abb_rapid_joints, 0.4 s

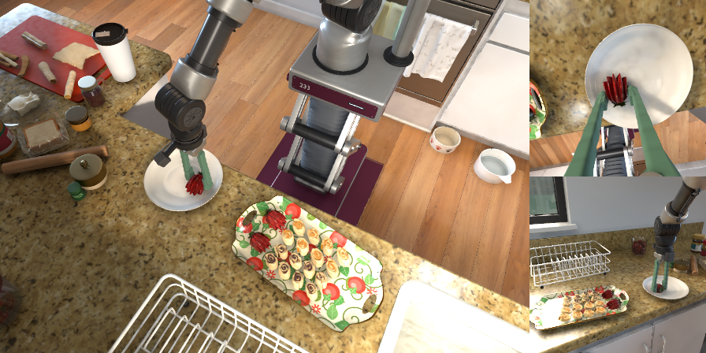R joints 14 44 -2 93 2 43 -15, 586 -148 30, 0 0 -100, -2 -100 0, 39. Torso joints 250. Camera 960 234 826, -48 -25 -84, -48 88 1
MoveAbsJ [13.8,43.8,-2.0,92.9,2.2,42.5,-15.5], vmax, fine, tool0;
g_MoveTo 38.8;
Set_torso [250.0];

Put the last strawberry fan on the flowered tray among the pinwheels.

MoveAbsJ [13.7,40.4,-2.2,91.8,2.1,47.0,-15.3], vmax, fine, tool0;
g_MoveTo 38.6;
